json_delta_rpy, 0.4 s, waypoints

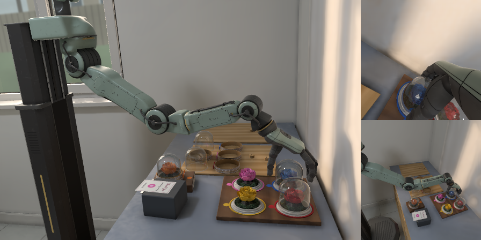R 867 -159 67, 0 0 -100, 100 -10 0, 106, tips 20 -7 148, 27 118 149, 5 118 150, -16 119 146. Base. Camera 750 -1186 550, -22 94 -27, 97 21 -8

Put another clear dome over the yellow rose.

{"arm": {"position": {"x": 0.1, "y": 0.0, "z": 12.9}, "rotation": {"roll": 0.0, "pitch": 0.4, "yaw": 0.7}, "grip": 0.91, "thumb": {"thumb_x": -0.2, "thumb_y": 0.2, "thumb_z": 0.0}, "index": {"index_x": -0.1, "index_y": -0.1, "index_z": 0.0}, "middle": {"middle_x": 0.0, "middle_y": 0.4, "middle_z": 0.0}, "ring": {"ring_x": 0.1, "ring_y": 0.4, "ring_z": -0.1}}, "base": {"forward": 0.1, "left": 0.0, "turn_left": 0.0}}
